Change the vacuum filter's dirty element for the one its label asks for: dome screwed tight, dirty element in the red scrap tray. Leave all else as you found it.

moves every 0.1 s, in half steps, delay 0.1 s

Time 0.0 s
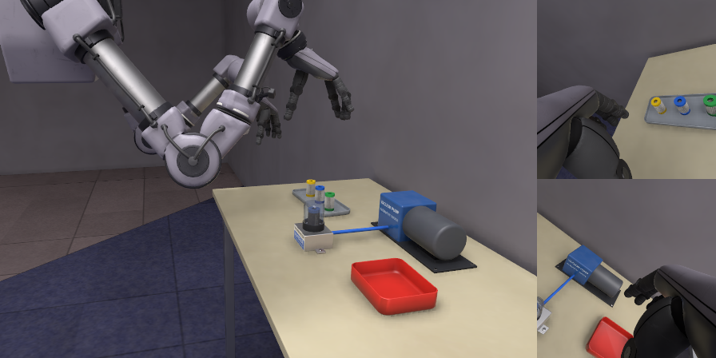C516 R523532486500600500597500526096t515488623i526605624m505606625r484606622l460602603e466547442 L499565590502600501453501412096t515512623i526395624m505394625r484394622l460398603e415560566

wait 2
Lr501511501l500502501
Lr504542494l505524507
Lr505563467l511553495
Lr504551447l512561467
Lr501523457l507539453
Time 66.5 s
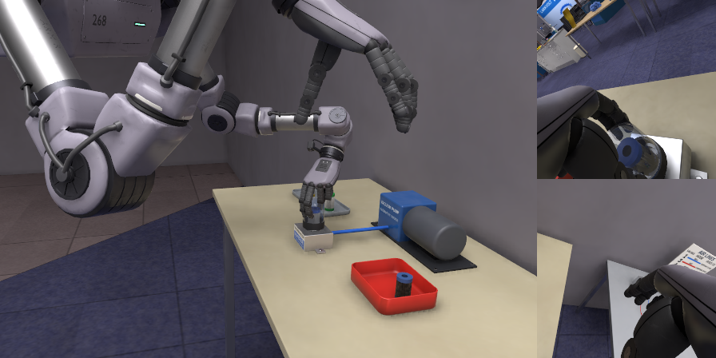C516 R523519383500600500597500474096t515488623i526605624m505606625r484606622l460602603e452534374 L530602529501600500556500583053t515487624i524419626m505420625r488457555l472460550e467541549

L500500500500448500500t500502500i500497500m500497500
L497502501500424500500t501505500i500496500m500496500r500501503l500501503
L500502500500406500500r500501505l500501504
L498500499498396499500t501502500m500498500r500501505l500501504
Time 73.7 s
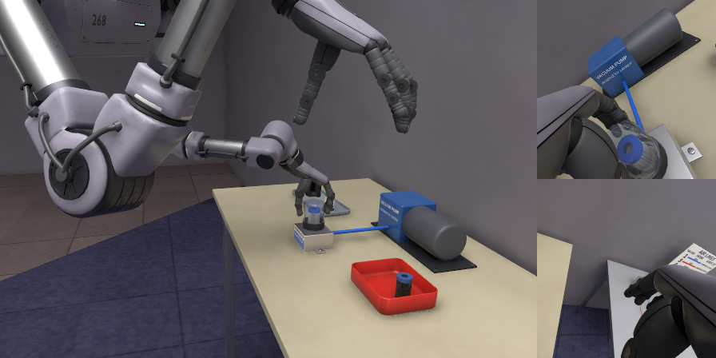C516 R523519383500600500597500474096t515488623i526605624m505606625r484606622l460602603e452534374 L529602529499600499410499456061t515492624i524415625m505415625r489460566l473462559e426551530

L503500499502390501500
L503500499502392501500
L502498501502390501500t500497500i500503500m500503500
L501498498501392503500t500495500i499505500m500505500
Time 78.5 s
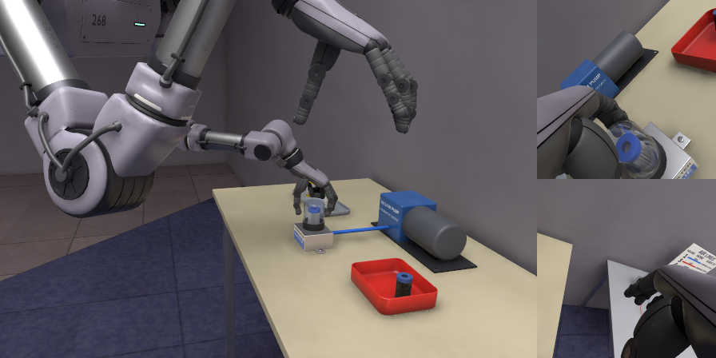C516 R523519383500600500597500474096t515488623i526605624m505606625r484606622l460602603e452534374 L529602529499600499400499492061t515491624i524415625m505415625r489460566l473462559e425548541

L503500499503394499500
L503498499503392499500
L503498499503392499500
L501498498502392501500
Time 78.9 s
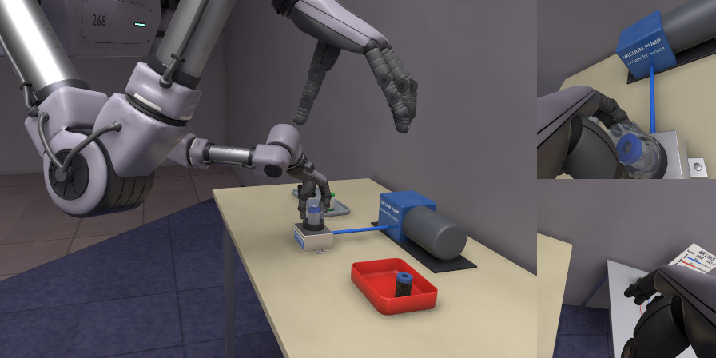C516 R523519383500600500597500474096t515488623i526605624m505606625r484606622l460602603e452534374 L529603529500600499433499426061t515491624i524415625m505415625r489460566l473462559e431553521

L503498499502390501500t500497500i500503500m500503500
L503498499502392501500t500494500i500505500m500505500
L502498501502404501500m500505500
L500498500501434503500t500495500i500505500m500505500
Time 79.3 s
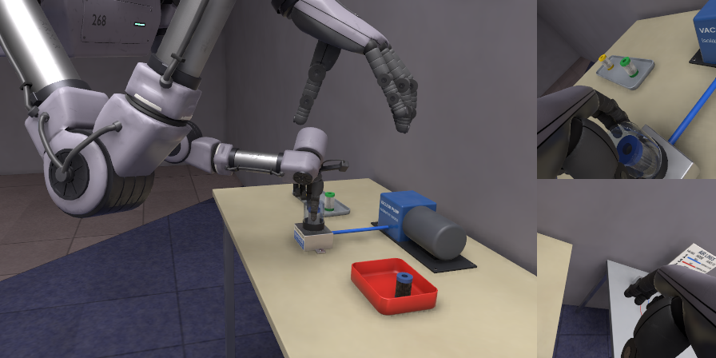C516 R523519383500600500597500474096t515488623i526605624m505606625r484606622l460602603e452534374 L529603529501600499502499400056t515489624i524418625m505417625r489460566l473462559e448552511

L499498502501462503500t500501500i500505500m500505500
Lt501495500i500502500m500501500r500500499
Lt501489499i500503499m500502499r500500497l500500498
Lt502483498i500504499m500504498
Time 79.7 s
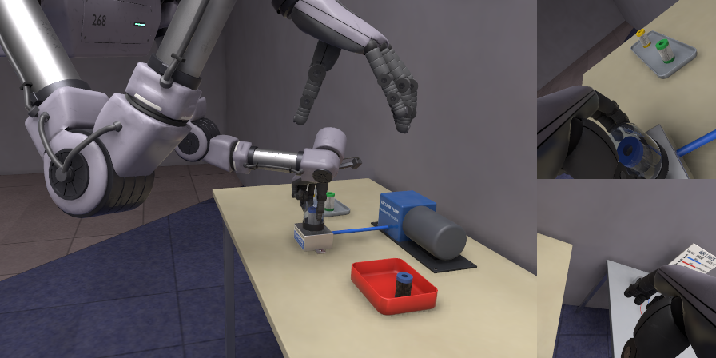C516 R523519383500600500597500474096t515488623i526605624m505606625r484606622l460602603e452534374 L529602529500600500534500406052t514489624i523422626m505422625r489460566l473462559e456551511

L502500501i500505499r500500497l500500497
L502500501500508500500t502484498i499508499m500507499r500500497
L501498503500530500500l500500498
L499500502500558500500r500500497l500500498
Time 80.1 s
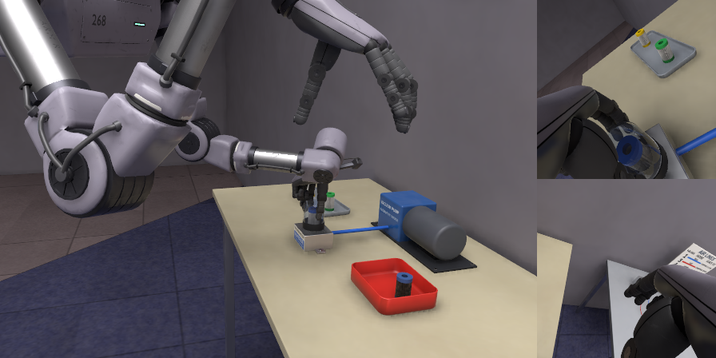C516 R523519383500600500597500474096t515488623i526605624m505606625r484606622l460602603e452534374 L529602529500600500532500405049t514486624i523421625m505422625r489460562l473462556e456551510

L502500501500586500500m500506499r500499497l500500498
L502500501500608500500
L500500500499614497500r500499497l500499498
L500500500499618497500
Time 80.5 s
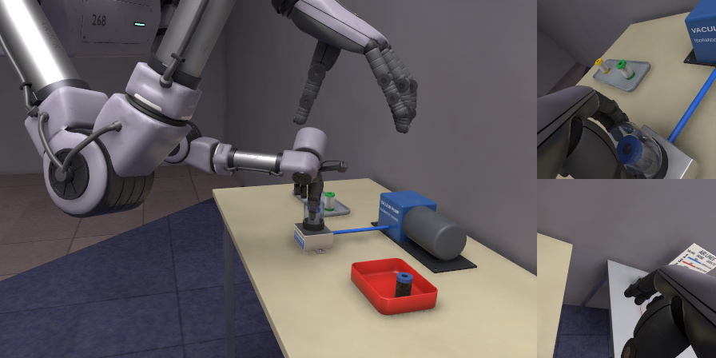C516 R523519383500600501597500474096t515488623i526605624m505606625r484606622l460602603e452534374 L529602529499600500477500403049t514486624i523421625m505422625r488459559l473462554e443553513

L500500500499618497500
L500500500498618499500r500499499l500499498
L500500500498616499500
L498500499498616499500
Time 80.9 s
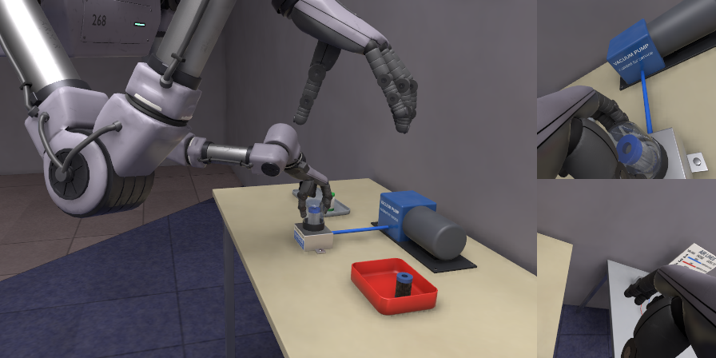C516 R523519383500600501597500474096t515488623i526605624m505606625r484606622l460602603e452534374 L529602529499600500413500451049t514486624i523421625m505422625r488458556l473461552e427551528

L499500497498616499500
L499500497497616501500
L498500499497616501500
L498500499497616503500
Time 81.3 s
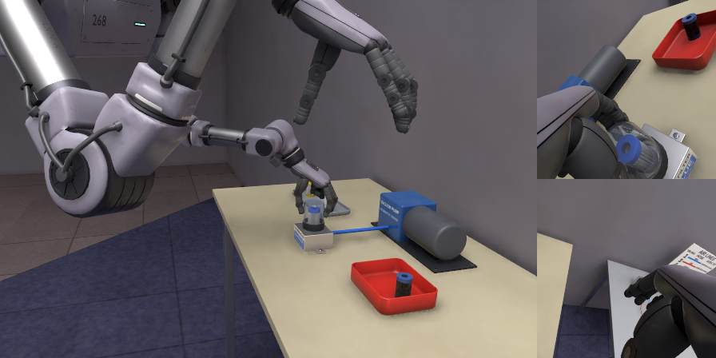C516 R523519383500600501597500474096t515488623i526605624m505606625r484606622l460602603e452534374 L530603529500600502405500531049t514485624i523421625m505421625r488458556l472461551e428544552

L498502499497616503500
L496500499497616503500
L496500499499616504500
L496500500499618504500
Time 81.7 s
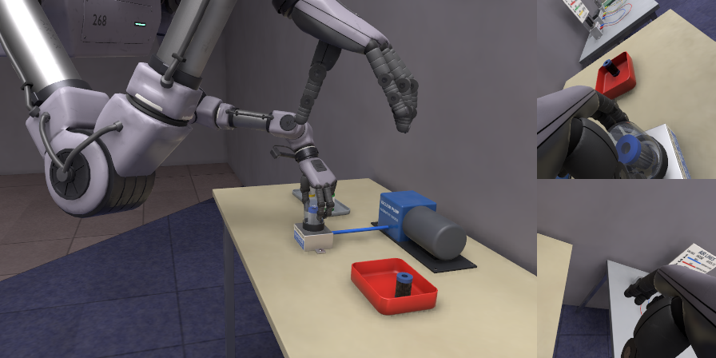C516 R523519383500600500597500474096t515488623i526605624m505606625r484606622l460602603e452534374 L530603529502600501458499591049t514485624i523421625m505422625r488458556l472461551e444536566

L496500500499620504500
L496500500499606504500t501491499i500505500m500505499l500499500
L496500500501584503500t501499500i500501500m500501500l500499500
L496500500501552503500t501500500i500499500m500499500l500501500
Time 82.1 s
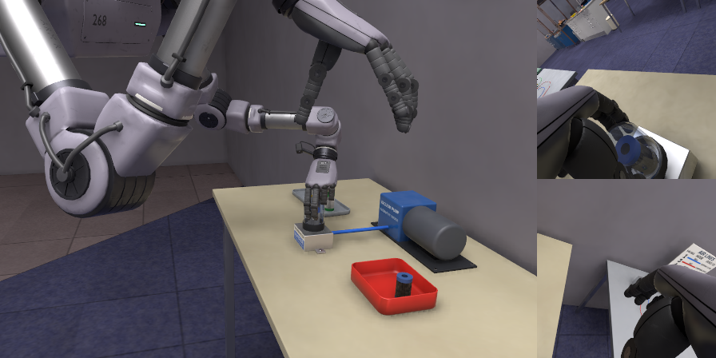C516 R523519383500600500596500474096t515488623i526605624m505606625r484606622l460602603e452534374 L530603529501600499536500593049t513485624i523421625m505421625r488458556l472461551e463540554

L497500501501520503500t501500500l500501500
L499500502501490503500t500499500i500498500m500498500
L500500500502464501500t501500500i500498500
L497500501502440501500t500503500i500496500m500496500
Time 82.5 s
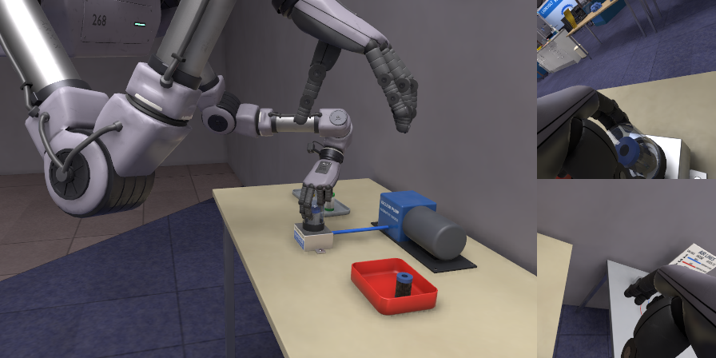C516 R523519383500600500597500474096t515488623i526605624m505606625r484606622l460602603e452534374 L529603529500600499554501584053t513488624i524420625m505420625r488458556l473461551e467541549

L497500501500416500500t501505500m500496500r500501504l500501503
L500500500501400498500t501504500r500502506l500501505
L500500500499392497500t501502500r500502508
L501500498499390497500t501500500l500501505
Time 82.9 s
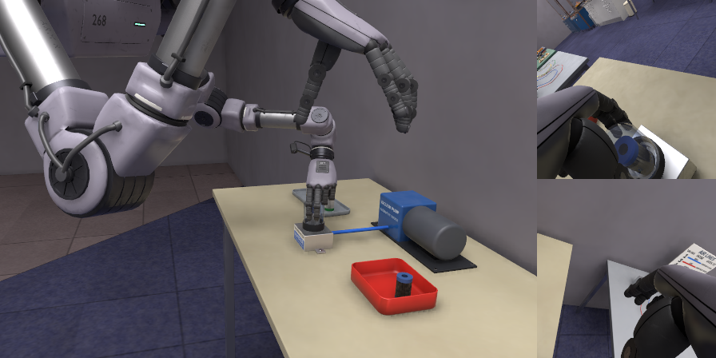C516 R523519383500600501597500474096t515488623i526605624m505606625r484606622l460602603e452534374 L529603529499600501504499600061t514491624i524416625m505416625r488459559l473462553e456538561

L500498500499392497500r500500504l500500504
L499498497499394497500r500500502l500500503
L500498496499392497500
L500498496500394496500
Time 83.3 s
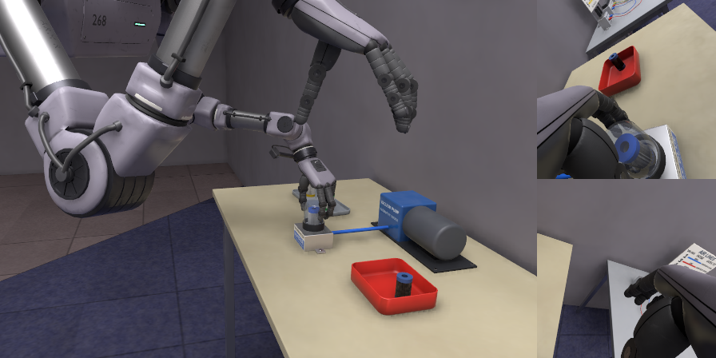C516 R523519383500600501597500474096t515488623i526605624m505606625r484606622l460602603e452534374 L529603530498600501434498575061t515492624i524416625m505416625r489460565l473462559e438537565

L501498496500392496500
L501500498501394496500
L503498499501392498500
L503498499503390499500
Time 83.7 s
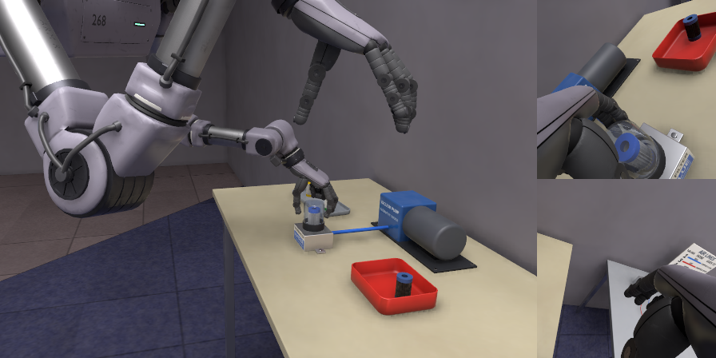C516 R523519383500600501597500474096t515488623i526605624m505606625r484606622l460602603e452534374 L529603529499600499401499511061t515492624i524416625m505416625r489460566l473462559e426546547

L501498498503390499500
L501498498503392499500
L503500499503392499500
L503500499503392499500
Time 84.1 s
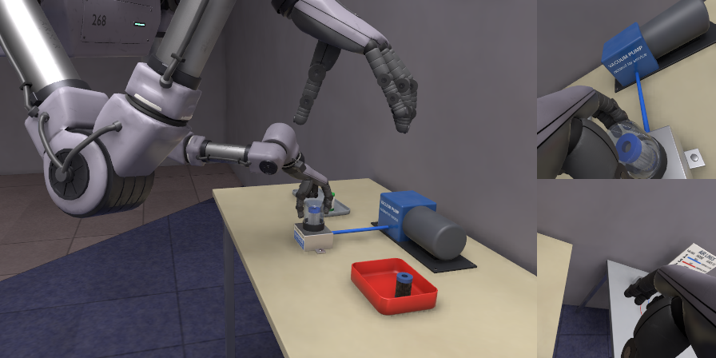C516 R523519383500600500597500474096t515488623i526605624m505606625r484606622l460602603e452534374 L529603529499600499420499440061t515492624i524416625m505416625r489460566l473462559e428552525

L503498499502394501500
L501498498502392501500t500496500i500503500m500503500
L503498499502390501500t500494500i499505500m500505500
L503498499502402501500i499505500m500505500
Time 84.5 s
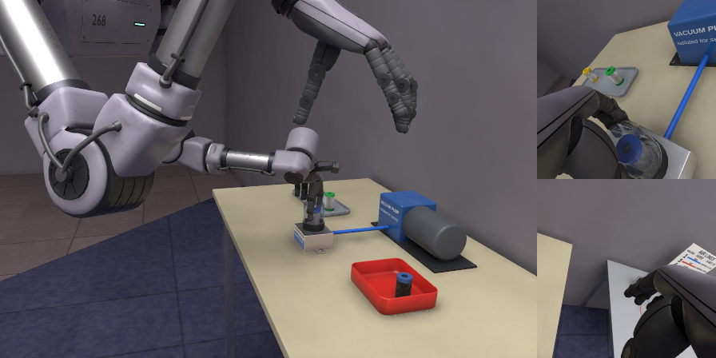C516 R523519383500600500597500474096t515488623i526605624m505606625r484606622l460602603e452534374 L529603529500600499482499402060t515491624i524416625m505416625r489460566l473462559e443553513

L502496501502436501500t500495500i500505500m500505500
L499498502501466503500t500501500i500499500m500505500
L499500502501484503500t501499500i500501500m500501500
Lt501492499i500503500m500502499r500500499l500500499
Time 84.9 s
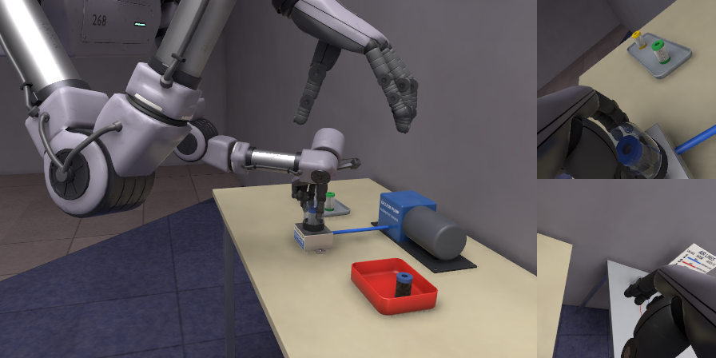C516 R523519383500600500597500474096t515488623i526605624m505606625r484606622l460602603e452534374 L529603529500600500532500405052t514488624i523420625m505421626r489460566l473462559e456551511

Lt502485499i500506500m500504499r500500497l500500497
Lt502484498i500507499m500506498
L500498500500510500500t502478497i499509499m500509498r500500497
L500498500500530500500t503468492i499515497m500514496r500500497l500500498
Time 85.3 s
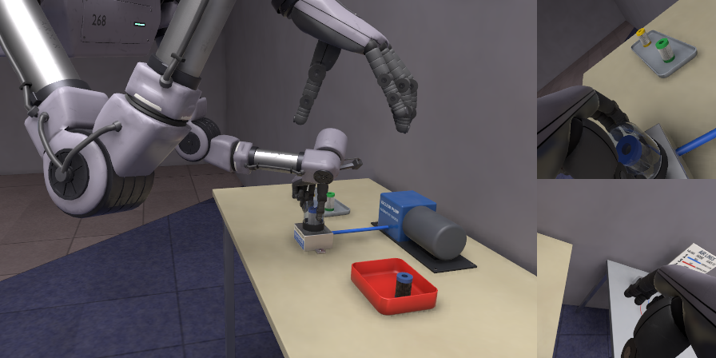C516 R523519383500600500597500474096t515488623i526605624m505606625r484606622l460602603e452534374 L529603529500600500534500406050t514486624i523421625m505422625r489460563l473462557e457551510

L499500502500556500500t503467492i499516497m500514496l500500498
L499500502500582500500t503466491i499518497m500516496r500500497l500500498
L499500502498598499500r500499497l500499498
L499500502498604499500t504466491l500499498
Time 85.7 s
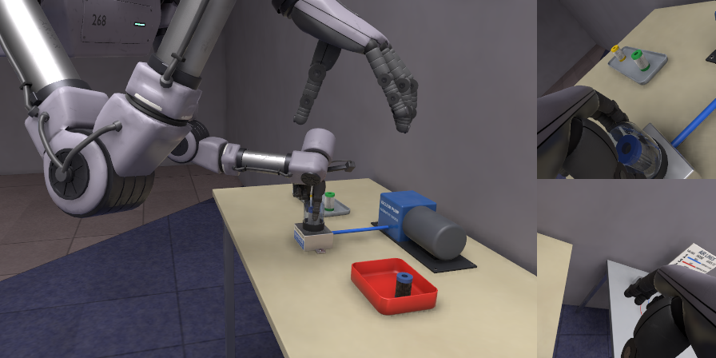C516 R523519383500600500597500474096t515488623i526605624m505606625r484606622l460602603e452534374 L529603529499600500499500400048t514485624i523422625m505422625r489460560l473462554e448552511

L500500500501608498500
L500500500501608498500r500499498l500499498
L500500500498608499500
L500500500498606499500
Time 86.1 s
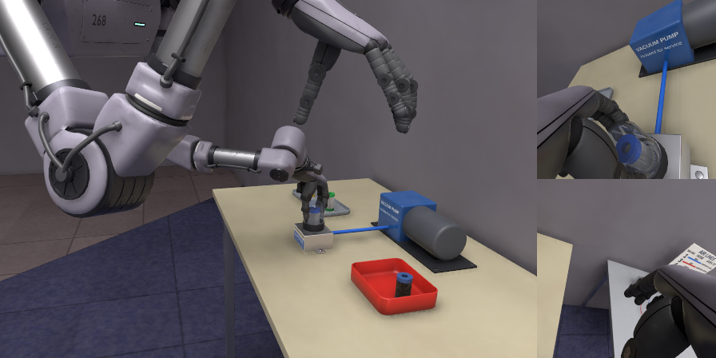C516 R523519383500600501597500474096t515488623i526605624m505606625r484606622l460602603e452534374 L529603529499600501431500427048t514485624i523421625m505422625r488459558l473461552e431553520

L500500500498608499500
L498500499498606499500
L498500499498604499500
L498500499497604501500
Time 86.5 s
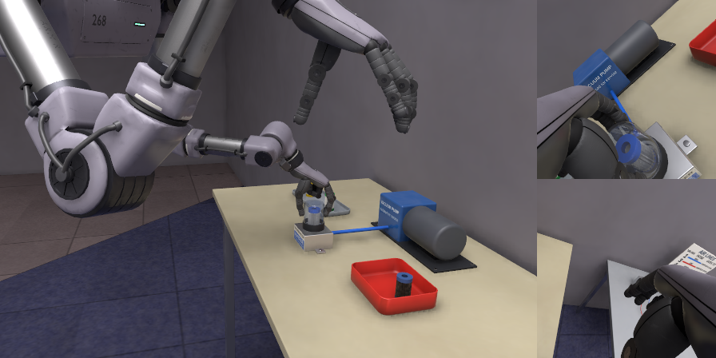C516 R523519383500600501597500474096t515488623i526605624m505606625r484606622l460602603e452534374 L529603529500600501400500494048t514484624i523421625m505422625r488458556l472461551e425548541

L498500499497608501500
L498500499497608503500
L496500499497602503500
L496500499497590503500
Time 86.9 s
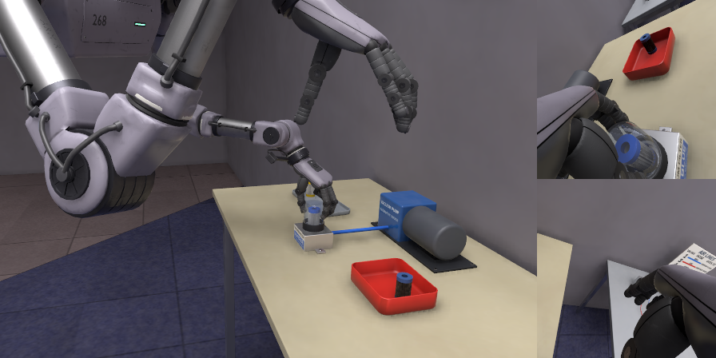C516 R523519383500600500597500474096t515488623i526605624m505606625r484606622l460602603e452534374 L530603529501600502422500563048t514484624i523421625m505422625r488458556l472461551e434539561

L496500499497576501500
L496500499499556502500
L496500499499544502500
L496500499499540504500
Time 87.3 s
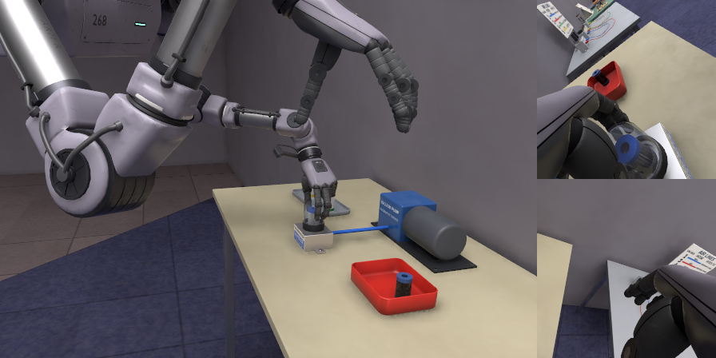C516 R523519383500600500597500474096t515488623i526605624m505606625r484606622l460602603e452534374 L530603529501600500466500594048t514484624i523421625m505422625r488458556l472461551e446536566

L496500499499538502500
L496500499501538503500
L496500499501540503500
L496500500499540502500
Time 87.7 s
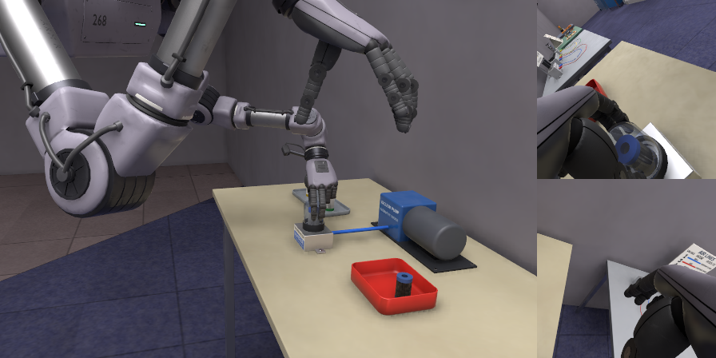C516 R523519383500600500597500474096t515488623i526605624m505606625r484606622l460602603e452534374 L530603529501600500493500600048t514485624i523421625m505422625r488458556l472461551e453537563

L494500500499538502500
L494500500501540503500
L494500500501540503500
L494500500501540503500
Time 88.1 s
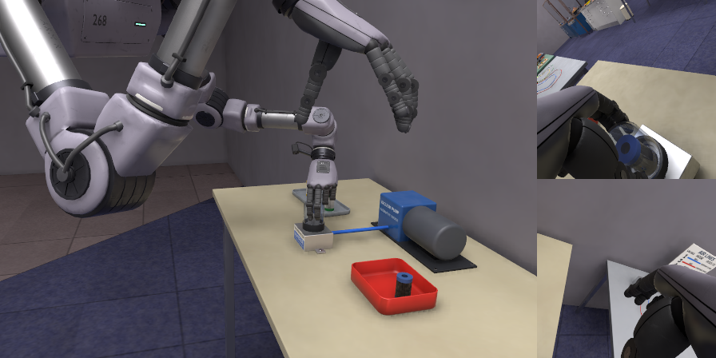C516 R523519383500600500597500474096t515488623i526605624m505606625r484606622l460602603e452534374 L530603529501600499520500598048t516485624i523421625m505423625r488458556l472461551e459539558

L493500502501536503500
L493500502501526503500
L490500503501520503500t496466491r500499499l500499499
L495502502500494500500
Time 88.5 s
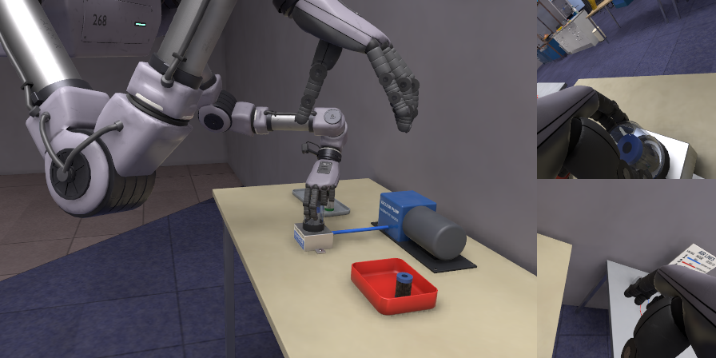C516 R523519383500600500597500474096t515488623i526605624m505606625r484606622l460602603e452534374 L531603528501600499541500591047t521485624i523421625m505425625r488458556l472461551e465540552

Lt493465491
hold
hold
L497500501t495466491
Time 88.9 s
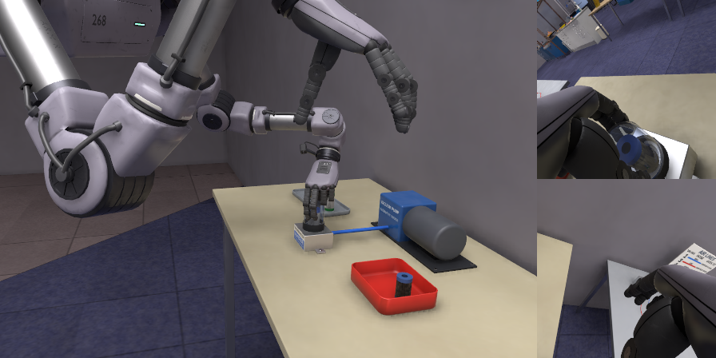C516 R523519383500600500597500474096t515488623i526605624m505606625r484606622l460602603e452534374 L530603529501600499538500593047t518485624i523422625m505424625r488457555l472460550e464540553

L497500501501500503500t497482497i500509499m500507498
L497500501503494503500t501500500i500501500m500501500
L497500501503490503500t500501500i500499500m500499500
L497500501502488501500
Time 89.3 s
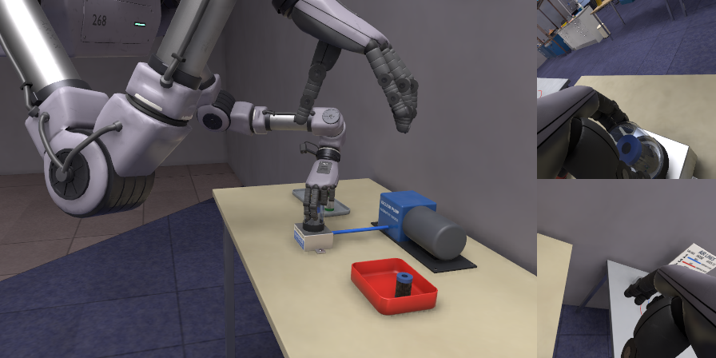C516 R523519383500600500597500474096t515488623i526605624m505606625r484606622l460602603e452534374 L530603529500600500535500594049t518486625i523421626m505423625r488457555l472460550e464540553

L499500502500486500500t500499500i500499500m500499500
L500496500500486500500t501500500i500499500m500499500
L500484500500488500500t501504500i500495500m500496500r500500501
L500466500500494500500t499507500i501492500m500492500r500502505l500501504
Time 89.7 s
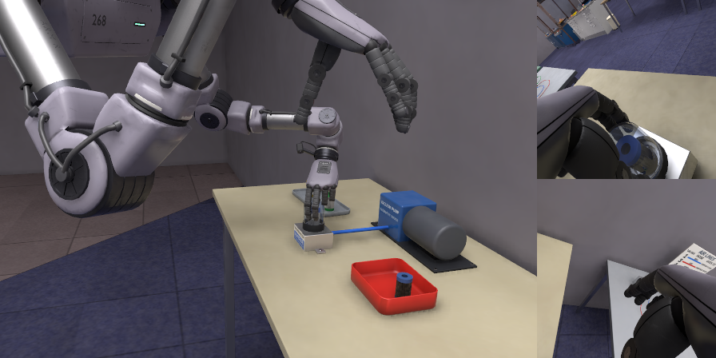C516 R523519383500600500597500474096t515488623i526605624m505606625r484606622l460602603e452534374 L530603529500600500527500596053t518488625i524420626m505421626r488457555l472460550e462539555

L497442501t497509500i501490500m500490500r500501505l500501505
L494422500t497509500i501490500m500489500r500501505l500501505
L479414499t498509500i501490500m500490500r500501505l500501504
L457420495t499509500m500490500r500501505l500501504
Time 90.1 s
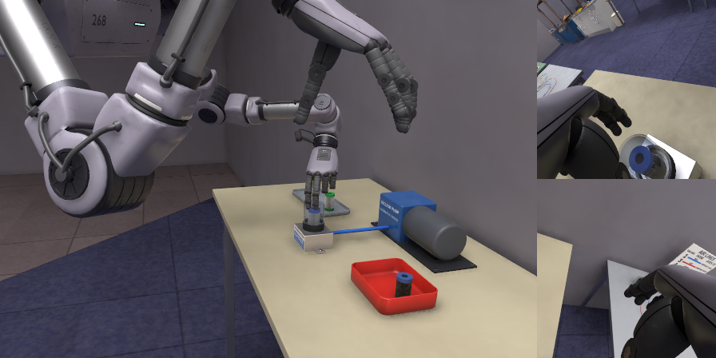C516 R523519383500600501597500474096t515488623i526605624m505606625r484606622l460602603e452534374 L529592529500600500524500597072t516497625i525409626m505411626r488458560l473461555e460535563

L441434493t500510499i501493500m500489499r500501504l500501503
L437448491t500509499m500489500l500501502
L446458490i501494499
L456470492i500496499
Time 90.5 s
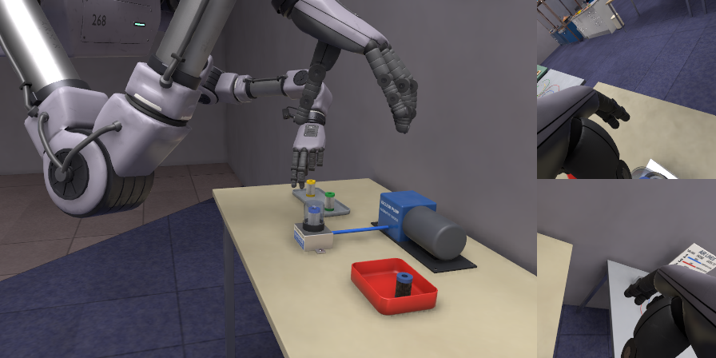C516 R523519383500600501597500474096t515488623i526605624m505606625r484606622l460602603e452534374 L519577527500600501524499597096t515509624i526399626m505397625r489460566l473462559e454523579

L470480495t500502500
hold
hold
hold
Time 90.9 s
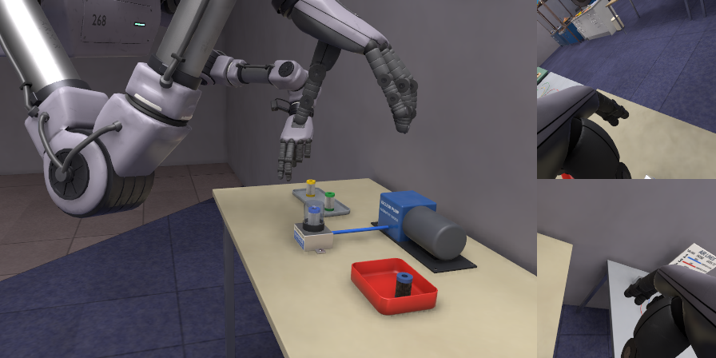C516 R523519383500600501597500474096t515488623i526605624m505606625r484606622l460602603e452534374 L513573526500600501524499597096t515512623i526395625m505394626r489460566l473462559e452512587

hold
L500500500
hold
L501498498
hold
L501500498
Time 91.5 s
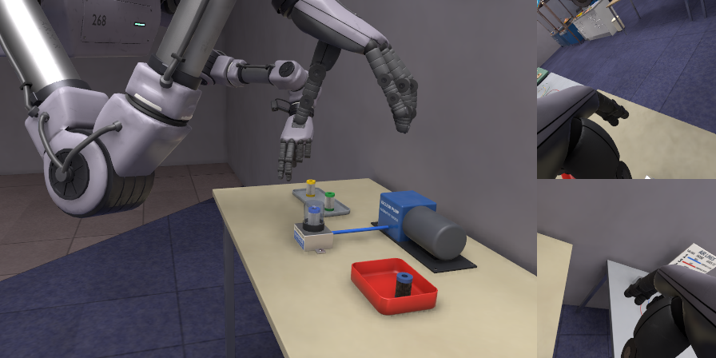C516 R523519383500600500597500474096t515488623i526605624m505606625r484606622l460602603e452534374 L513573526499600500524500597096t515513623i526395625m505394626r489460566l473462559e452512587

hold
hold
hold
hold
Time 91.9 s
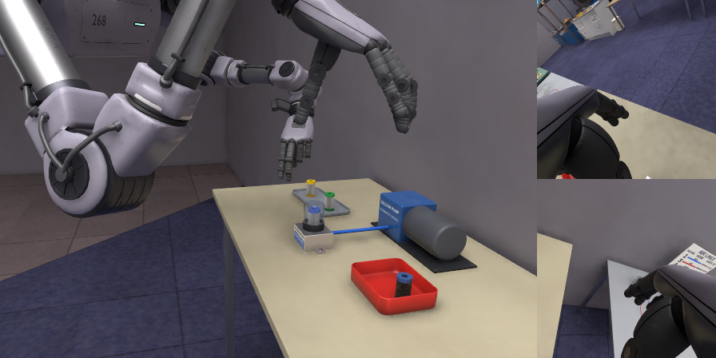C516 R523519383500600500597500474096t515488623i526605624m505606625r484606622l460602603e452534374 L513573526499600500524500597096t515513623i526395625m505394626r489460566l473462559e452512587

hold
hold
hold
hold
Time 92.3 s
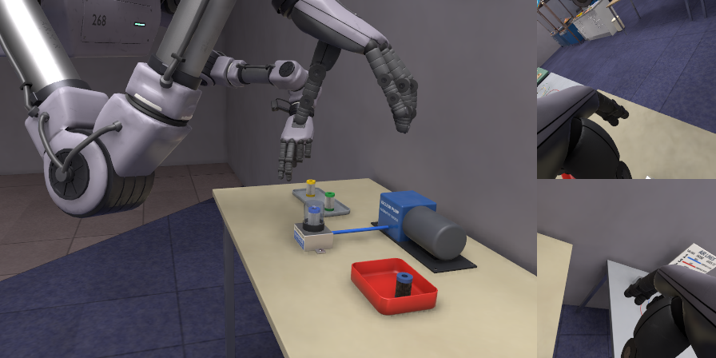C516 R523519383500600500597500474096t515488623i526605624m505606625r484606622l460602603e452534374 L513573526500600500524500597096t515513623i526395625m505394626r489460566l473462559e452512587

hold
hold
hold
hold
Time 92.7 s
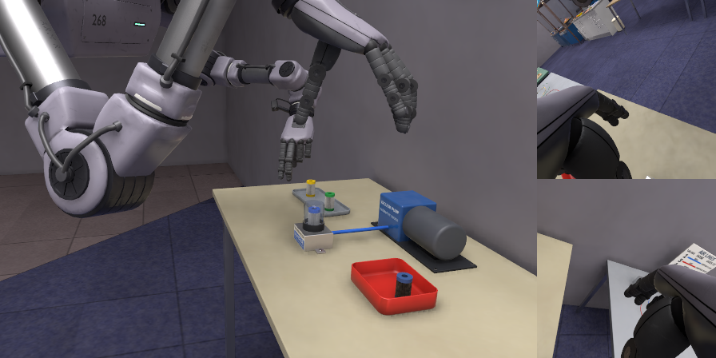C516 R523519383500600500597500474096t515488623i526605624m505606625r484606622l460602603e452534374 L513573526500600500524500597096t515513623i526395625m505394626r489460566l473462559e452512587

done
